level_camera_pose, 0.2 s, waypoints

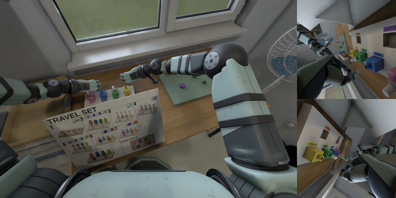R -129 471 438, -58 52 63, -73 1 -68, 0, tips 12 35 104, 15 43 106, 5 36 57, -8 35 51. L -270 494 399, 1 67 74, -100 -1 3, 2, tips 13 -28 105, 13 -48 105, 6 -37 57, -8 -35 50. Base. Head 0 57. Camera 1399, 0 84 54, 100 0 0
R468618359442552563427501432000t500500500i500500500m500500500r500500500 L433623350501567574400499503002t500500500i500500500m500500500r500500500 B500500500 E500500

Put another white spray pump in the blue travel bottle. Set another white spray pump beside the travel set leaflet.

Rt501504498i500497499 L432623350501567574400499503000t500495499i500505498r500501501
